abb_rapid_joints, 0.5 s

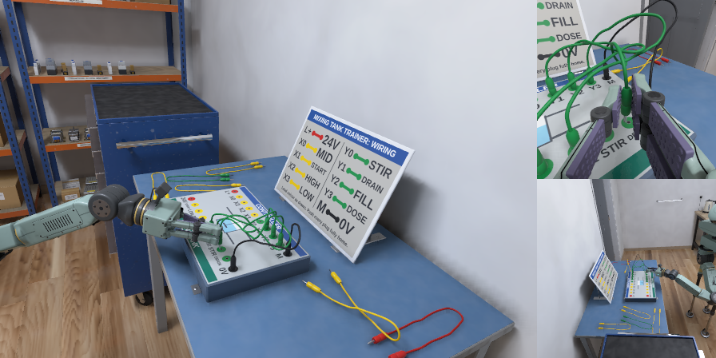R joints -78 55 87 135 107 35 6, 698 -149 118, 57 -80 -16, -82 -58 0, 11. Torso joints 582. Base. Camera 302 -663 560, 67 61 -43, 69 -72 6
MoveAbsJ [-78.0,55.3,87.2,135.0,107.4,35.2,6.4], vmax, fine, tool0;
g_MoveTo 10.7;
Set_torso [581.5];
Set_base [0.0,0.0,0.0];

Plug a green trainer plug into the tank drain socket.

MoveAbsJ [-75.7,53.1,89.0,133.5,112.0,34.4,5.3], vmax, fine, tool0;
g_MoveTo 0.0;
